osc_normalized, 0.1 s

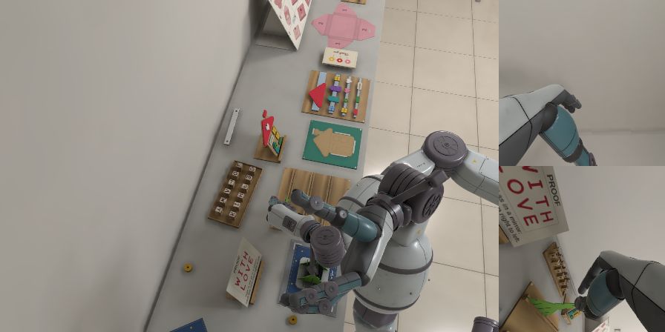R 935 -27 139, 27 -72 -64, 96 16 23, 0, tips 22 44 153, 24 72 155, 9 54 93. L 785 331 736, 80 45 39, 36 -89 30, 119, tips 21 14 152, 30 -130 154, 6 -130 154. Base. Camera 734 575 1314, 26 -49 -83, -90 -44 -2

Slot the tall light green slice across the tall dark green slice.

[0.012, -0.047, -0.048, -0.013, 0.014, -0.014, 0.94, 0.000, 0.000, 0.000, 0.000, 0.000, 0.000, 0.000, 0.000, 0.000, 0.000, 0.000, 0.000, 0.000, 0.000, 0.000, -1.00, 0.000, 0.000, 0.000, 0.000, 0.000, 0.000, 0.000, 0.000, 0.000, 0.000, 0.000, 0.000]
